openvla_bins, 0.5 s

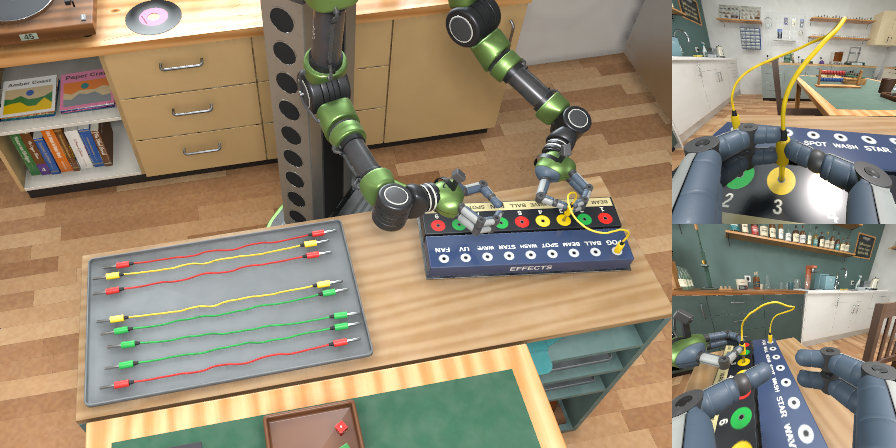R 344 -25 1382, 96 26 -4, -22 72 -66, 23, tips 0 -20 130, 12 19 130, -12 20 130. L 519 -29 1474, 14 87 -47, -99 14 -3, 3, tips 0 9 125, 12 -11 131, -12 -12 130. Base. Camera 1269, 0 -59 -81

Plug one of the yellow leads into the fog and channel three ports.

128 128 128 128 128 128 45 128 128 128 128 128 128 128 128 128 128 129 130 128 128 128 0 128 128 128 128 128 128 128 128 128 128 128 128
